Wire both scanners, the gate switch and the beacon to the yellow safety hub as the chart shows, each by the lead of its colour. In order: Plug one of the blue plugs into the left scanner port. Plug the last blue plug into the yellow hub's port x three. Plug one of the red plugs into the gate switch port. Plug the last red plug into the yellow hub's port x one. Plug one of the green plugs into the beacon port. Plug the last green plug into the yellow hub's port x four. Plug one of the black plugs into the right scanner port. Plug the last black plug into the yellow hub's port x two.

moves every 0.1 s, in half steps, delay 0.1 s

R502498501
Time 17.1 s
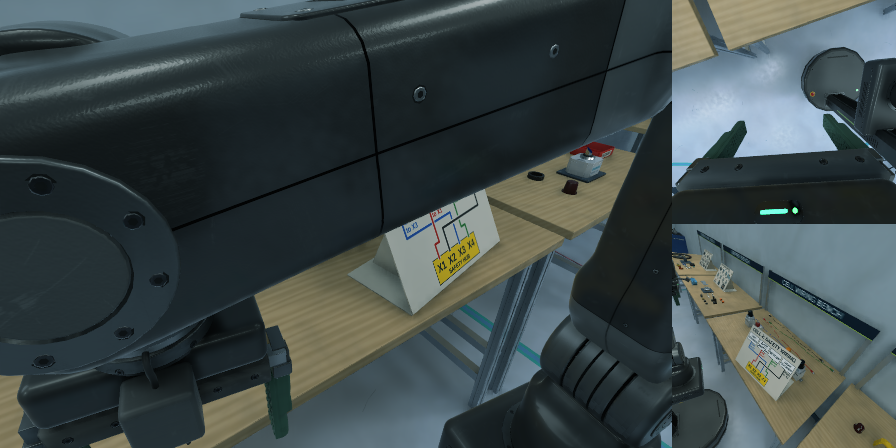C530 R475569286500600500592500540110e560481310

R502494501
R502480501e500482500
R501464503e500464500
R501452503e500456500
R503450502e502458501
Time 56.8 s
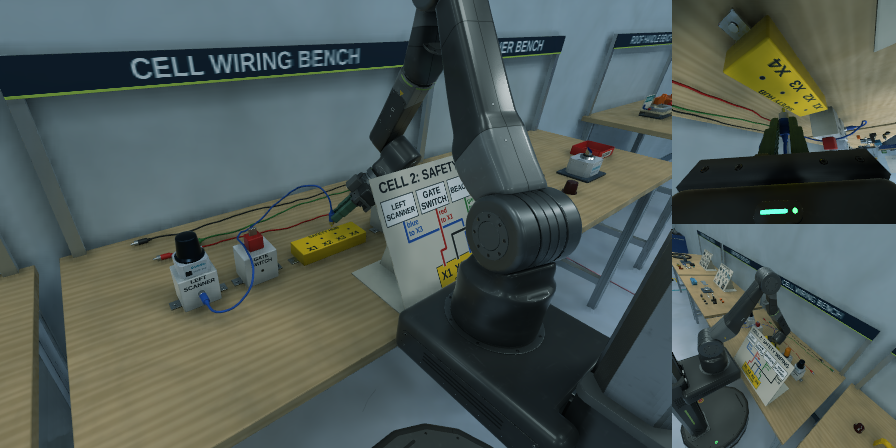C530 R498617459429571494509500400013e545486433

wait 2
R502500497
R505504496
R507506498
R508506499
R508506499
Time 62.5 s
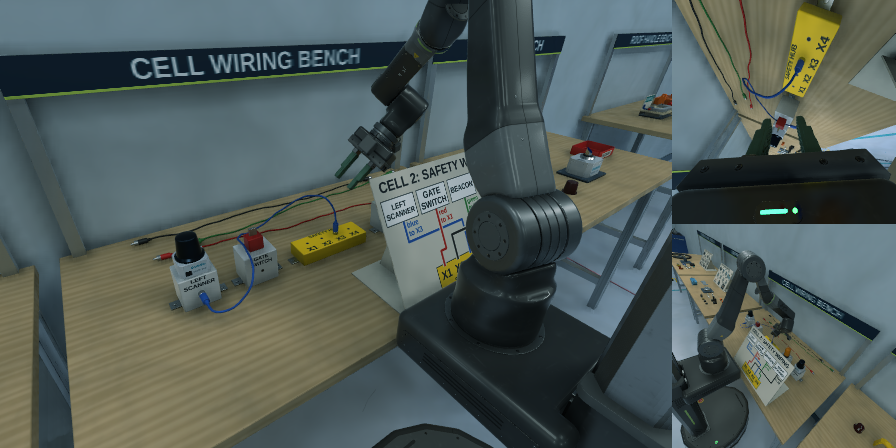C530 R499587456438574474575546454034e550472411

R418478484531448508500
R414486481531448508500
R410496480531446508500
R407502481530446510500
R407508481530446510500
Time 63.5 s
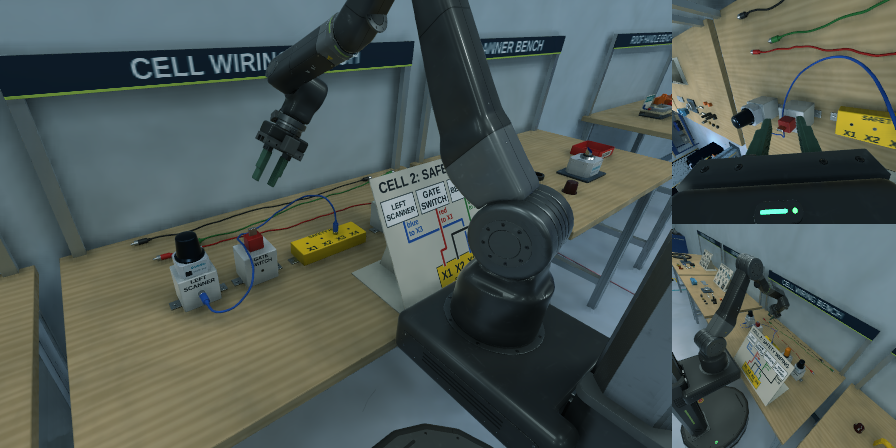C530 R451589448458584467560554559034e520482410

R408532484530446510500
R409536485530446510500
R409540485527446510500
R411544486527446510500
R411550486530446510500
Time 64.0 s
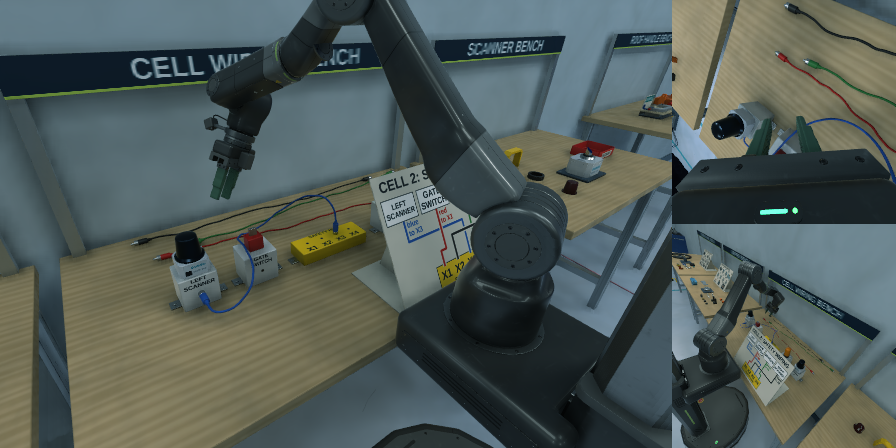C530 R426599444467590471516536592034e501496409

R411554486530446510500
R411558486528446509500
R412562487527448510500
R421560489526452509500
R434552491521460508500
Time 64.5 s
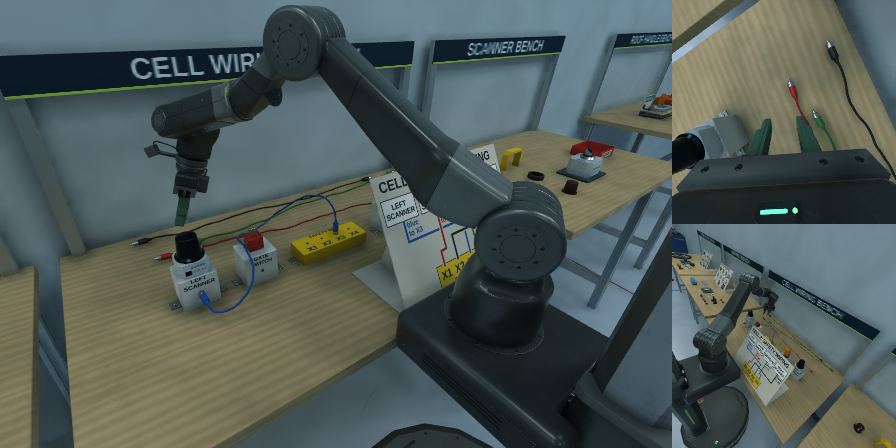C530 R399616440473594481462508592034e483516406

R454536495514472505500
R474522498509484504500
R488510499505492504500
hold
hold
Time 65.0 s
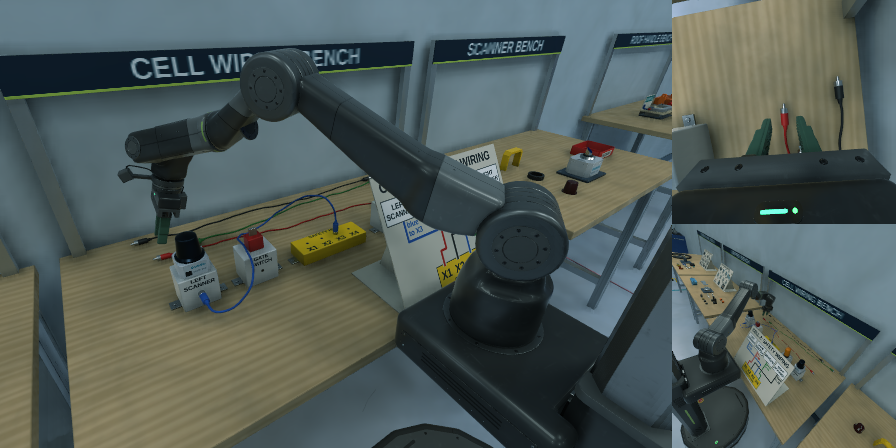C530 R391623440474595484448500585034e478525405

hold
hold
hold
R506496502
hold
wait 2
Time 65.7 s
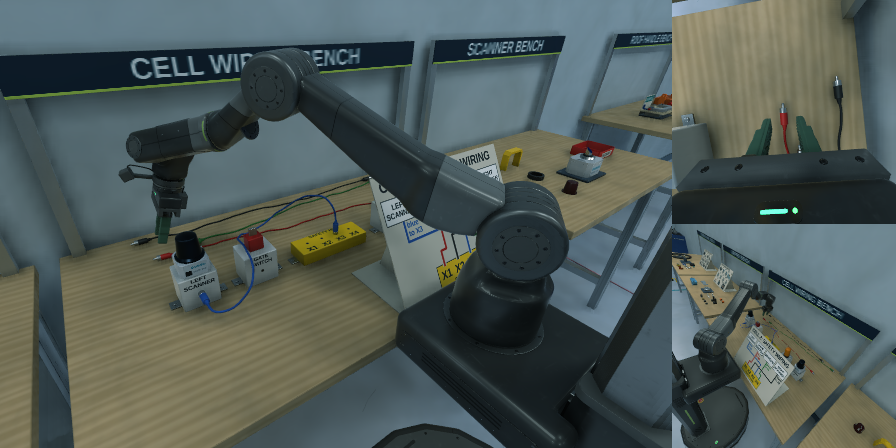C530 R392622440473595484448500585034e478524405

R503512500500500500497
R504528498500500500492
R504542498
R504548498500502500497
R503544500
R504534498
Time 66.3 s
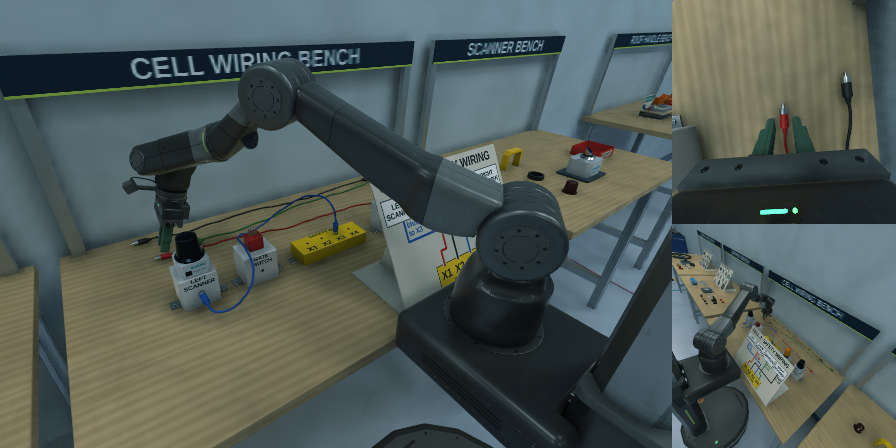C530 R392632440473595484449500586024e476530406

R503518500
R503508500
hold
hold
R503498500500500500476
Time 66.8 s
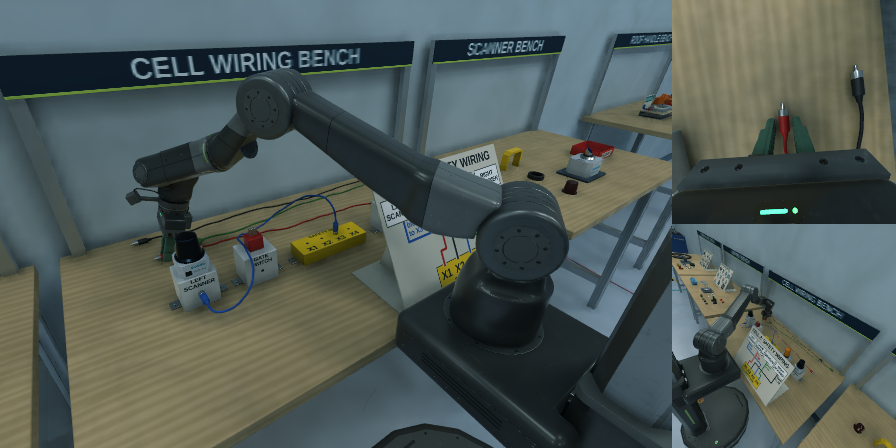C530 R392636440473595484449500586024e475532406

hold
hold
hold
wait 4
R507482500
R516464502500502500500
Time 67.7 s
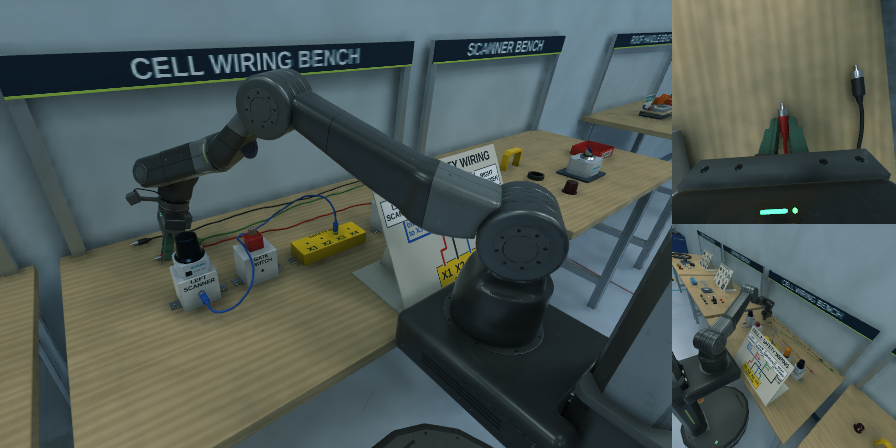C530 R392635440473595484449500586013e475531406

R532440504499504502500
R546422505497506500500
R568410506496510499500
R585410503493514500500
R596414502492518501500
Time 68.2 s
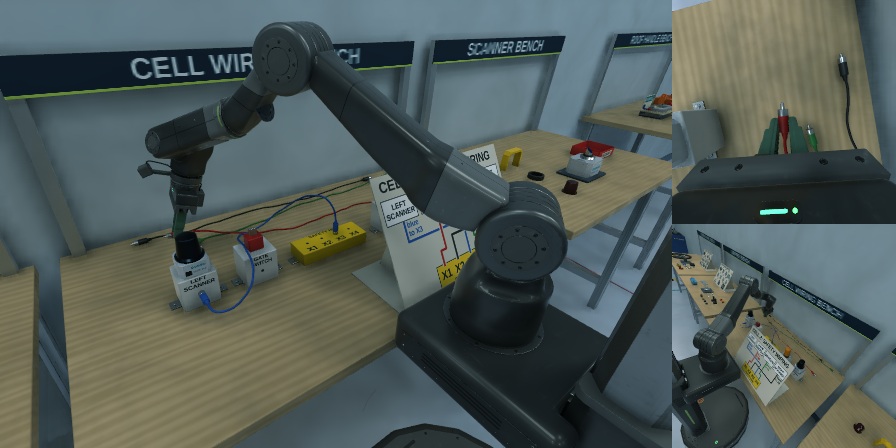C530 R407616441471594483456502590013e488509405

R602420496491520498500
R607428490488524499500
R612436483488528499500
R615444476486532499500
R615452466483538500500
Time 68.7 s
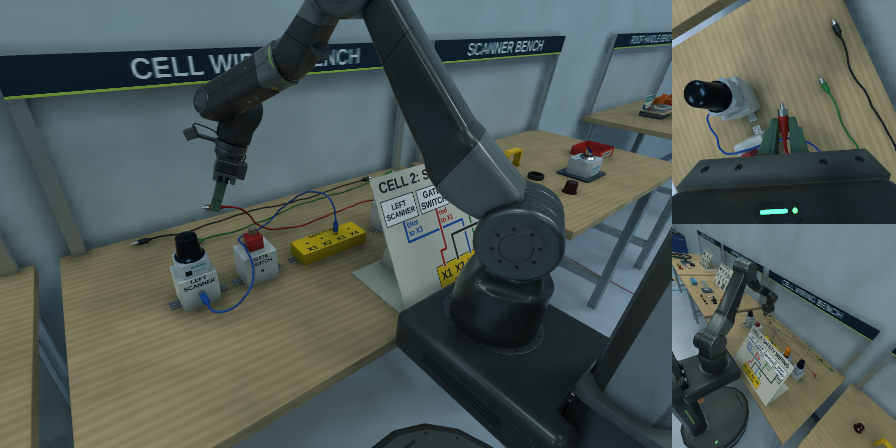C530 R435597437466592481479512597013e511484401

R612468453481546498500
R607484443478552499500
R594504433477556501500
R581524428477558501500
R561546428479558502500
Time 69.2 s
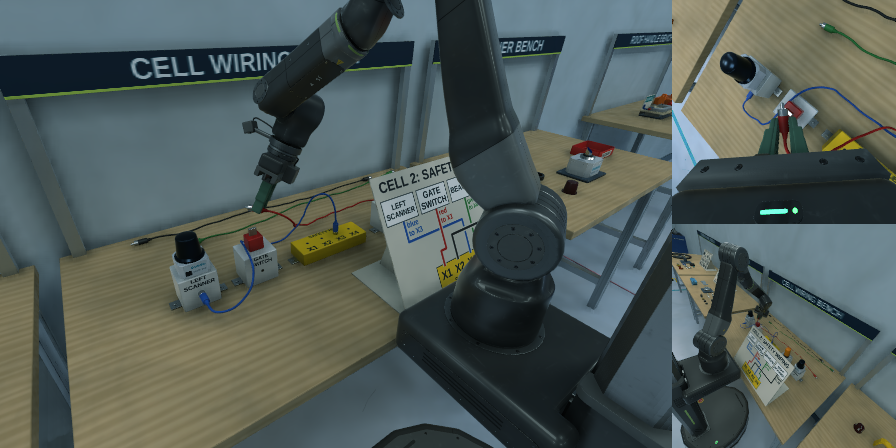C530 R461596421456588483526531592013e530471391

R542562434479558505500
R524572448481552506500
R511574461481544506500
R501568478485536506500
R496562489487528508500
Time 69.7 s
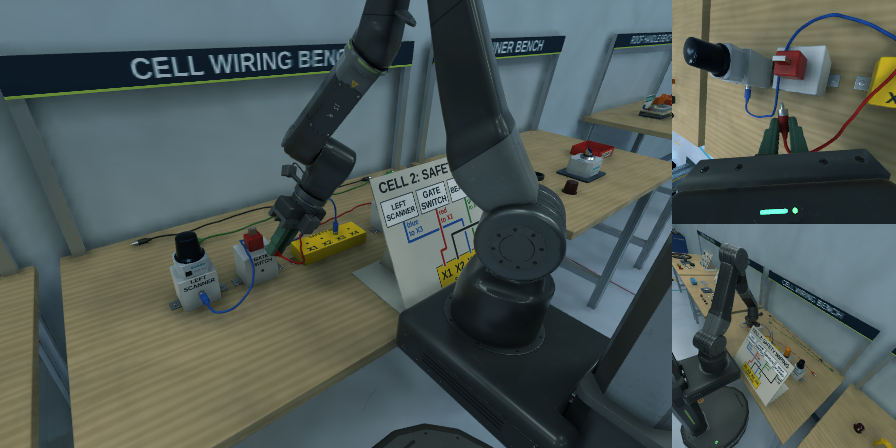C530 R467614408446584491561546565013e522476394

R490560497487522510500
R488558503487520510500
R490546507490518510500
R491534508493512510500
R496516505495506506500
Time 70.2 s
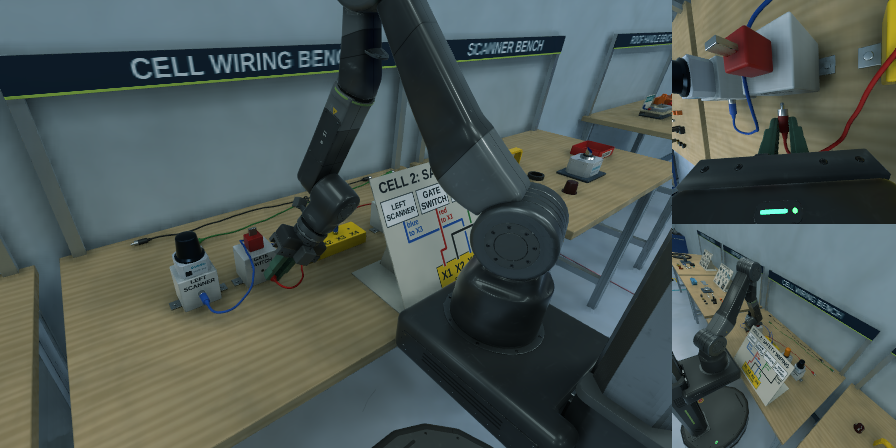C530 R464629409438578494567557548013e511488410

R499504502
hold
hold
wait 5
R500500500
R496500502
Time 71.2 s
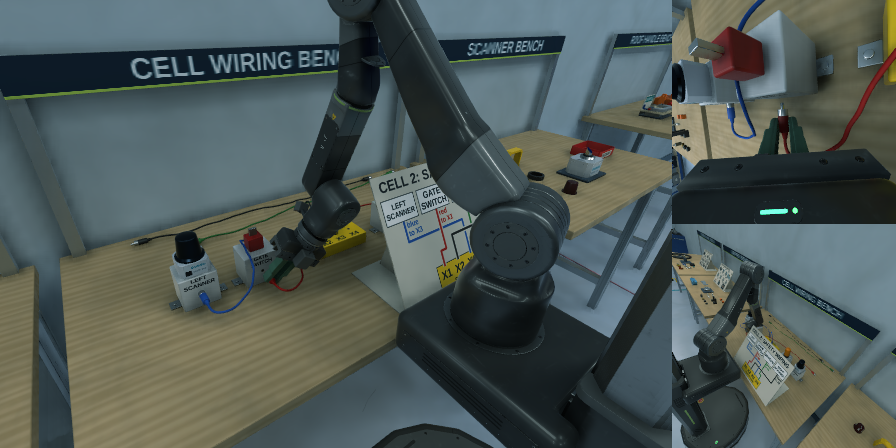C530 R464629410437578494567558547013e511490412

R494500505
R494498508
R496498509
R497498508
R494498508
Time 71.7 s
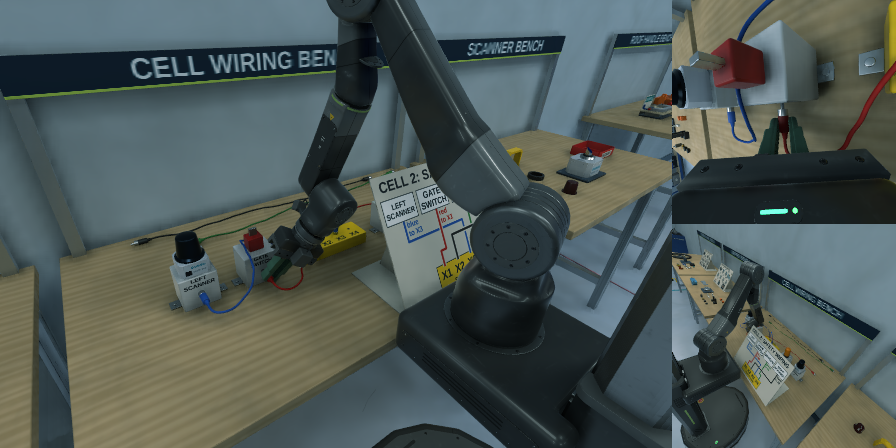C530 R462629411438578493567558547013e510490412

R493498510
R492498511
R490498513
R489498514
R489500514
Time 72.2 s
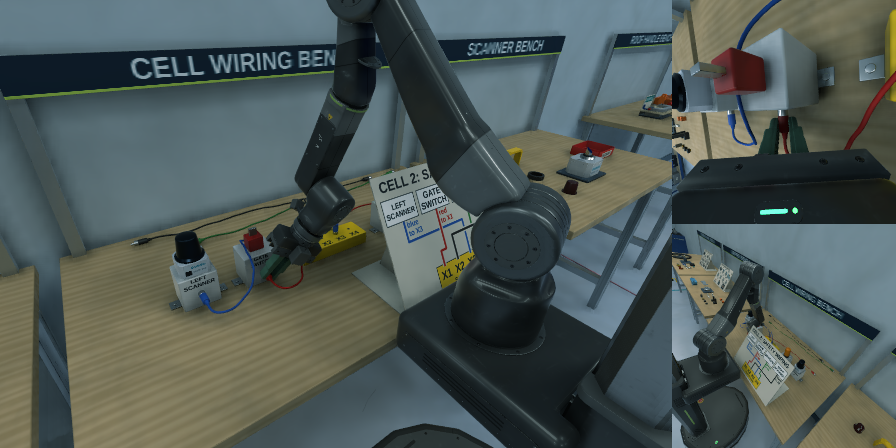C530 R461629413438578493567558547013e510490412

R490498513
hold
R499500502500500500500
hold
hold
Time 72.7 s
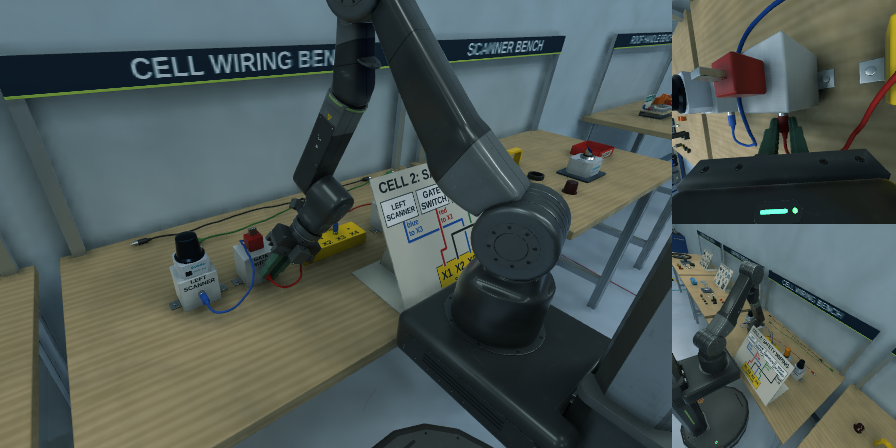C530 R461629413438578492567558547013e510490412

R500500503
hold
hold
R502500501
R503500500
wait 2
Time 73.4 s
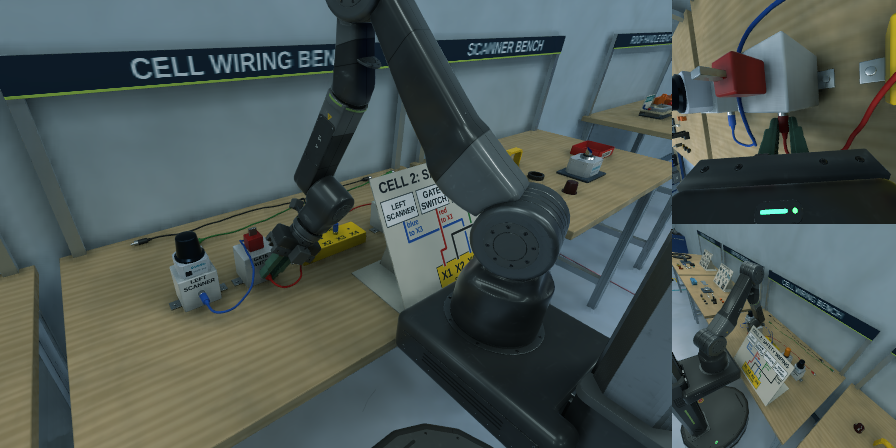C530 R461629413438578492566558547013e510490412

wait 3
R502500501500500500514
R500500503
hold
hold
R500500500
hold
hold
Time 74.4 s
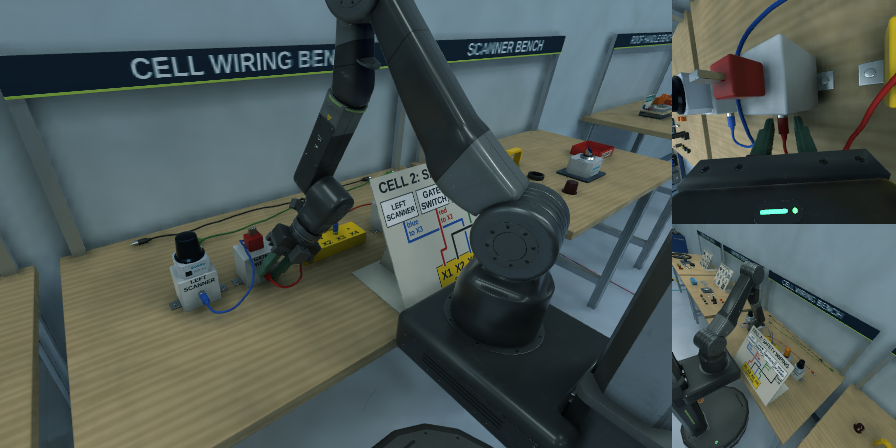C530 R461630413438578492567558547027e510490412

hold
R510484500
R517470500501500498500
R523452502501500496500
R525440503500500493500
R524436508500502490500
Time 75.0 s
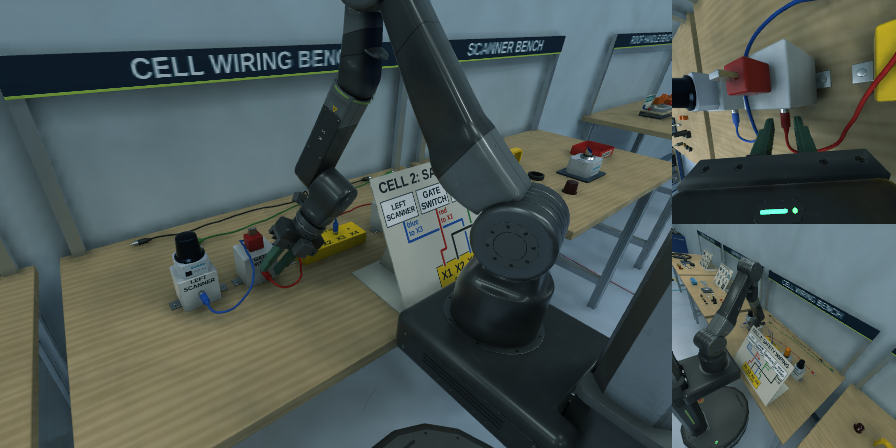C530 R464622414440579492568556547027e518481405

R525438513501504488504
R528436519503506490500
R534432525503508490500
R541430538506512489500
R548428553507518488503
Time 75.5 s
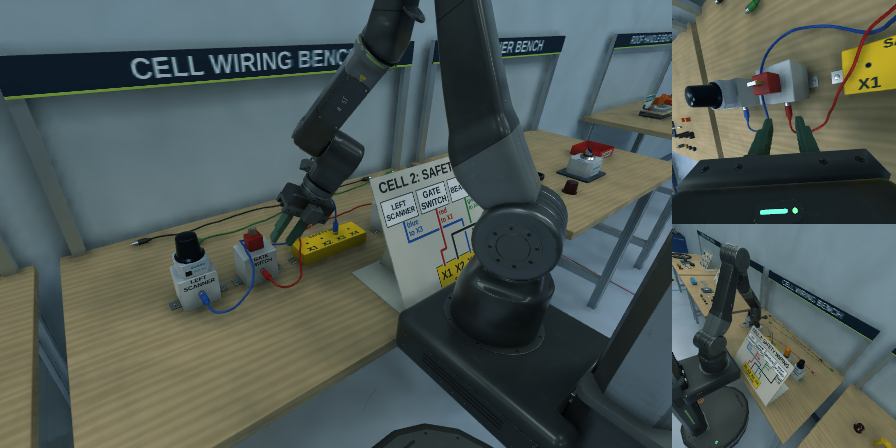C530 R472605419447585496575549545031e534469390

R559430569508524489500
R566436582510530487500
R571448595512534487500
R575460603514538485500
R577474607514540485500
